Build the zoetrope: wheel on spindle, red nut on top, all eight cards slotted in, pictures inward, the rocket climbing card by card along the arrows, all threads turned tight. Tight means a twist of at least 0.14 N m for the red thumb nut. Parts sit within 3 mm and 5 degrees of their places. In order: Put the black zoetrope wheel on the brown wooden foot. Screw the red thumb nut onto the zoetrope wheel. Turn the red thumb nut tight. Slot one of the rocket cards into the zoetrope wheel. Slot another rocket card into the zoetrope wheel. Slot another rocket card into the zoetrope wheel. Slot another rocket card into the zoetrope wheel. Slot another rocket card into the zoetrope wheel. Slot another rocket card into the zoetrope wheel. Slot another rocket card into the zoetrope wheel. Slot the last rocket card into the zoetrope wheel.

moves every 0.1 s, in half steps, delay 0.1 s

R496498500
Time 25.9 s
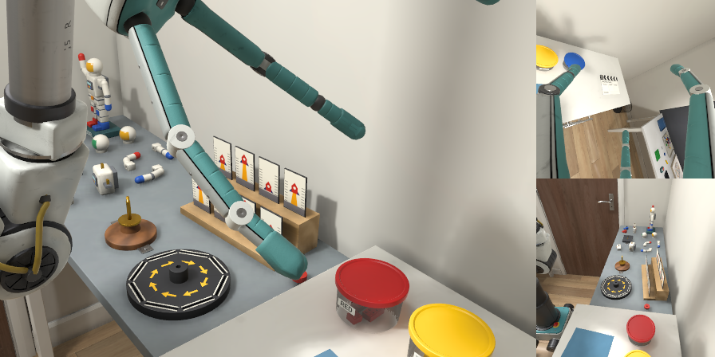C527 R515528326584548476494464407175t500404700i583548700m417548700e434577367

B505500500
B518500500
R499498503 B534500500
B545500501
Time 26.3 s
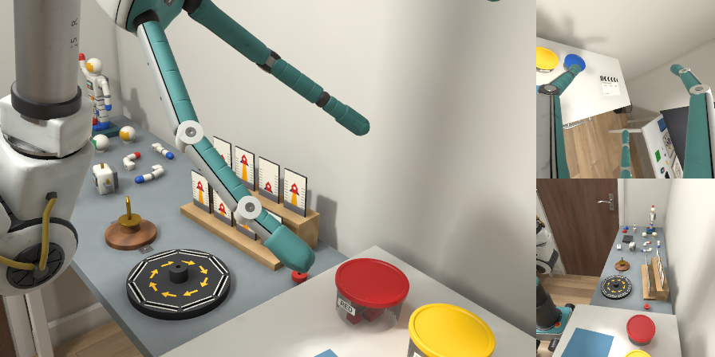C527 R517527329584548476494464407175t500404700i583548700m417548700e435577369

B546500501
B538500500
B522500500
hold
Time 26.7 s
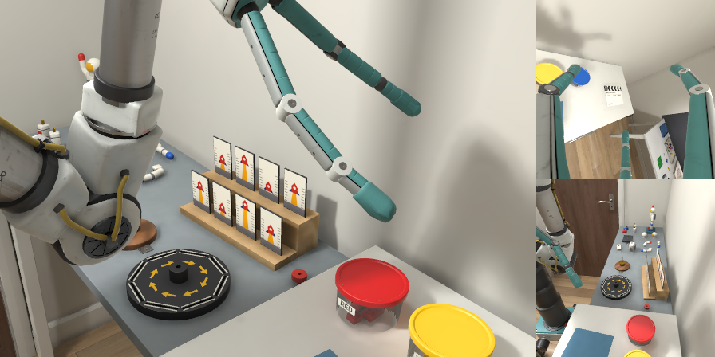C527 R530528343584548476494463407175t500404700i583548700m417548700e448577382

hold
hold
hold
hold
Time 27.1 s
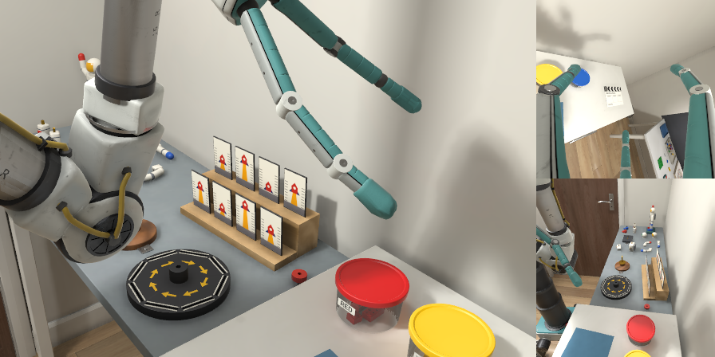C527 R530527342584548476494464407175t500404700i583548700m417548700e449577383

hold
hold
hold
hold
R496496502
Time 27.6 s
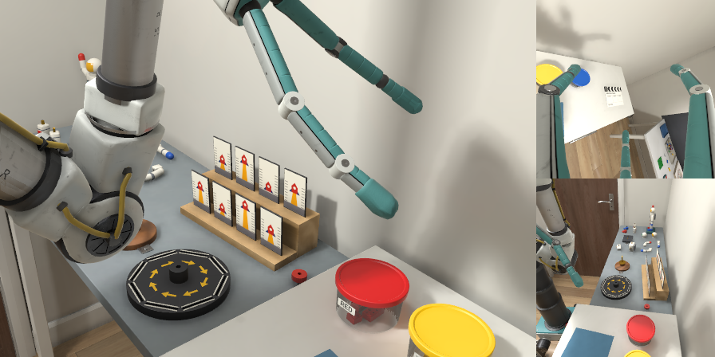C527 R530528343584548476494464407175t500404700i583548700m417548700e449577383

R501492506495496498500
R505486515488490497500
R513480527476480496500
R519472544463470493500e509520467
R523468562452460492500e511528453
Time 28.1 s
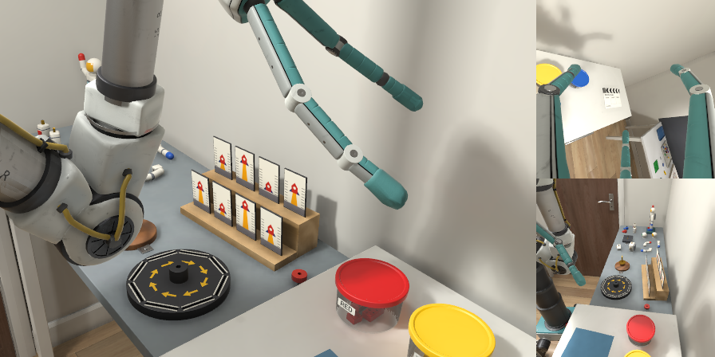C527 R531526345586546477497459409175t500404700i583548700m417548700e449577382

R526464583439452489500e512534441
R525466605425442487500e514536431
R519474630414434485500e514540421
R511488656402426484500e513542410
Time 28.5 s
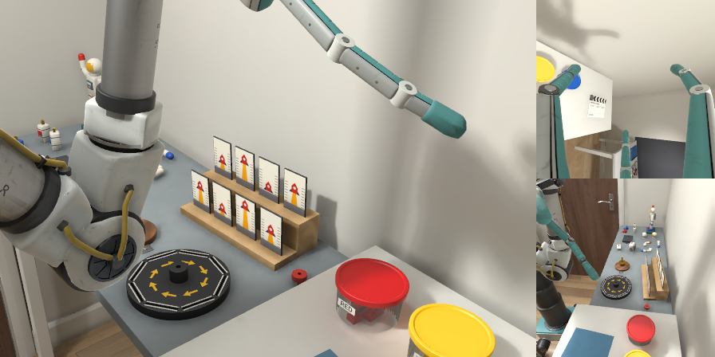C527 R536521356592536485514434426175t500404700i583548700m417548700e451581375

R496510681390418483500e511544397
R480542702378410480500e509542387
R454580716368404478500e508542375
R427626725361396477500
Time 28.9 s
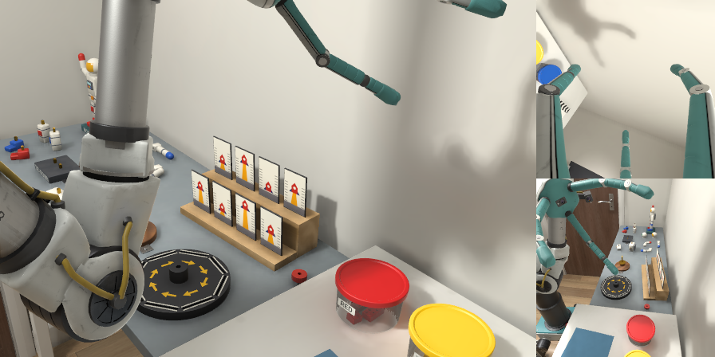C527 R538520383596526507527405481175t500404700i583548700m417548700e453588361

R393666725357388474500
R360694718358378471500
R329704706364370464500
R304696689372364458500
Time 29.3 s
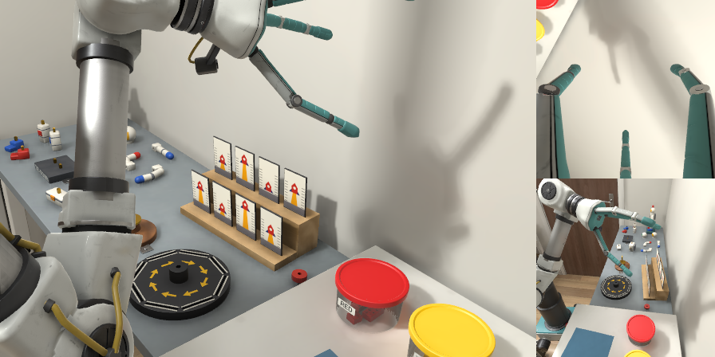C527 R524541420587531539501420560175t500404700i583548700m417548700e454592341

R290674669387360452500
R288640650400360447500e600446482
R301602627416366444500e614428513
R322572601430376445500e622414533
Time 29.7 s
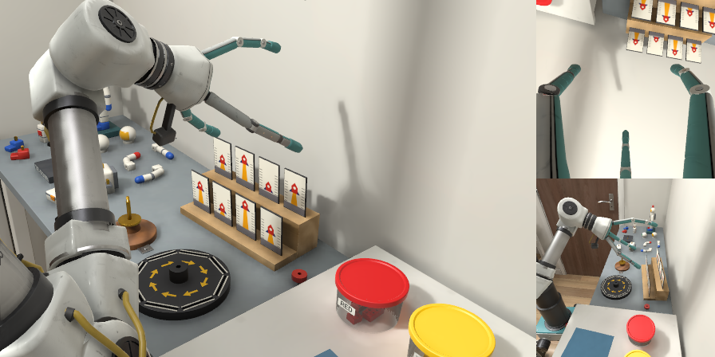C527 R493570450558548566436476573175t500404700i583548700m417548700e464589332

R348562571439386445500e618406540
R373562544444394447500e612400540
R396570518445400449500e605394535
R420578495446406450500e598390529
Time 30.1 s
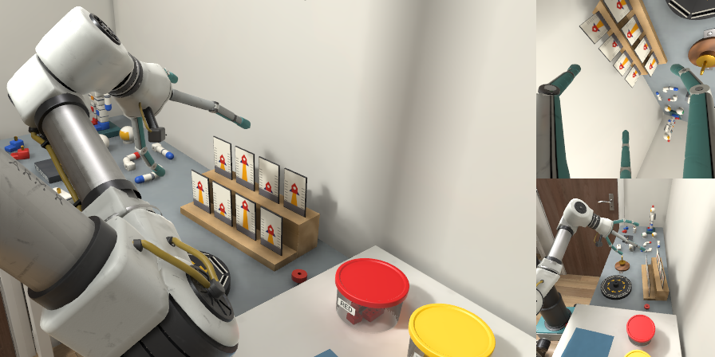C527 R466583464530561573405520522175t500404700i583548700m417548700e481576338

R444582475447414452500e588388523
R470586459448422456500e580390515
R490584445448430460500e570394509
R506580438451436466500e562398504
